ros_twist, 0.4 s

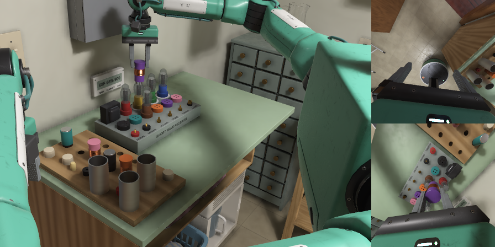R 594 -560 1151, 0 1 -100, 96 30 0, 36. L 622 135 1164, 0 0 -100, 0 -100 0, 110. Base. Camera 310 555 1572, 9 -87 -49, -99 -14 6

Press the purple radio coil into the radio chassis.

right_twist: {linear: {x: -0.121, y: -0.199, z: 0.022}, angular: {x: 0.00, y: 0.00, z: 0.00}}
right_gripper: {position: 0.001}
left_twist: {linear: {x: 0.000, y: 0.000, z: 0.000}, angular: {x: 0.00, y: 0.00, z: 0.00}}
left_gripper: {position: 0.110}
cmd_vel: {linear: {x: 0.000, y: 0.000}, angular: {z: 0.000}}
